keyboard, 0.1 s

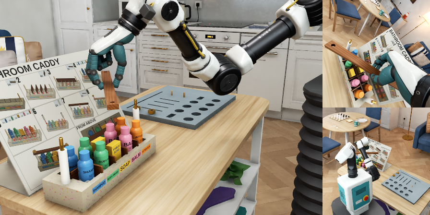R -131 202 790, 0 100 -1, -98 -1 -21, 19, tips 15 30 124, 24 65 125, 6 65 125, -10 42 56, -22 42 51. Base. Camera 429, 0 32 95, 100 1 0

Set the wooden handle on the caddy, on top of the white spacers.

> f1 s1 e2 x15
